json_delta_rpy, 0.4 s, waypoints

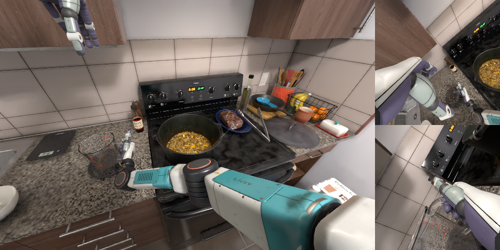R 663 155 1039, 72 67 17, 69 -72 -9, 0, tips 63 97 79, 21 31 62, 5 27 57, -11 25 49, -24 27 56. L 515 81 1445, 0 0 -100, -100 0 0, 93, tips 15 10 122, 21 -103 119, 4 -105 123, -13 -106 119, -28 -102 98. Camera 113 -28 1477, 76 -25 -59, -31 -95 0

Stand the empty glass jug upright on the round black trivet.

{"right": {"position": {"x": -0.7, "y": -3.0, "z": -9.9}, "rotation": {"roll": -1.5, "pitch": 0.6, "yaw": 0.0}, "thumb": {"thumb_x": 1.7, "thumb_y": -1.4, "thumb_z": 0.8}, "index": {"index_x": 0.8, "index_y": 2.5, "index_z": -2.8}, "middle": {"middle_x": 0.0, "middle_y": 2.8, "middle_z": -3.2}, "ring": {"ring_x": -0.2, "ring_y": 2.6, "ring_z": -1.6}, "little": {"little_x": -2.6, "little_y": 0.8, "little_z": -5.0}}, "left": {"position": {"x": 0.5, "y": 0.6, "z": -0.2}}}
